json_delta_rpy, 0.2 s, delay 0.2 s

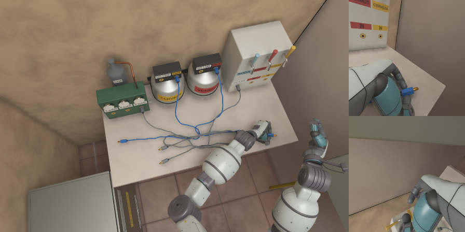R 697 -123 358, 95 19 25, 31 -61 -73, 17, tips 24 32 133, 25 85 136, 9 54 93. L 727 -76 0, -12 -67 -73, -99 17 0, 8, tips 25 -37 133, 26 -76 135, 9 -54 92. Base. Camera 311 420 1243, 36 3 -93, 9 -100 0

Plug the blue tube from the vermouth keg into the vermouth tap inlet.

{"left": {"position": {"x": 0.5, "y": 0.3, "z": 0.0}, "grip": 0.00, "thumb": {"thumb_x": 1.0, "thumb_y": -9.6, "thumb_z": -4.9}, "index": {"index_x": 2.2, "index_y": 13.8, "index_z": -5.8}, "middle": {"middle_x": 0.1, "middle_y": 0.1, "middle_z": -3.4}}}
